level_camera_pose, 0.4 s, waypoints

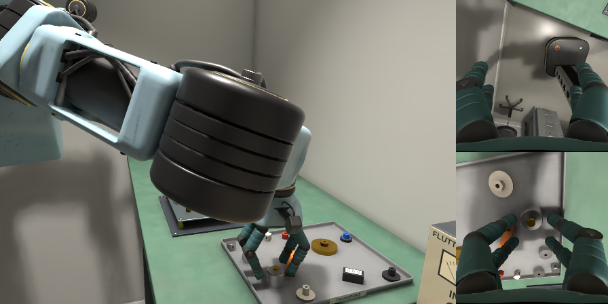R 83 341 536, 0 100 0, -98 0 -20, 39, tips 19 -27 131, 19 28 131, -19 28 131, -19 -28 131. L -405 100 1031, 0 100 0, 58 0 -81, 112, tips 19 66 131, 19 -66 131, -19 -66 131, -19 66 131. Base. Camera 373, 0 26 97, 100 -2 0
R521585384500600500402500480039t500500500i500500500m500500500r500500500 L399525508500600500558500419112t500500500i500500500m500500500r500500500 B500500500

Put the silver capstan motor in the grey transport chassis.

R521586384500600500402500480039
